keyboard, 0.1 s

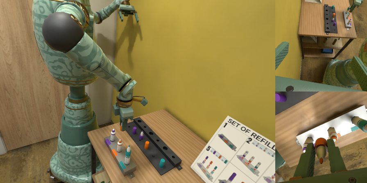R -8 474 553, 3 100 3, 35 2 -94, 23. L -48 72 1251, 33 64 -69, -91 3 -41, 110. Base. Camera 636, 6 46 88, 99 -12 0

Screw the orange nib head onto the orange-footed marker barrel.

R> a2 f8 s7 q5 x3
